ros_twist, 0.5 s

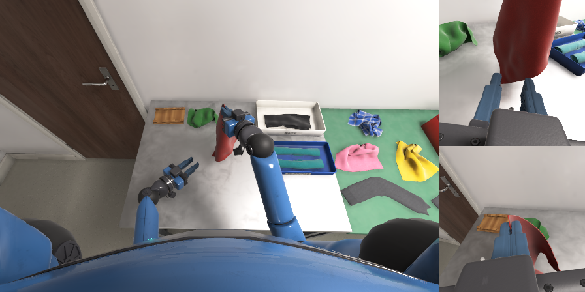R 558 -21 341, 84 42 -33, 41 -91 -12, 2. L 450 112 128, 72 -65 -24, -67 -74 0, 28. Base. Head 0 60. Camera 97 0 894, 50 0 -87, 0 -100 0

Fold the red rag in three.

right_twist: {linear: {x: 0.027, y: -0.026, z: 0.018}, angular: {x: -0.08, y: 0.06, z: -0.57}}
right_gripper: {position: 0.000}
left_twist: {linear: {x: 0.000, y: 0.000, z: 0.000}, angular: {x: 0.00, y: 0.00, z: 0.00}}
left_gripper: {position: 0.028}
cmd_vel: {linear: {x: 0.000, y: 0.000}, angular: {z: 0.000}}
head: {pan: 0.00, tilt: 0.00}
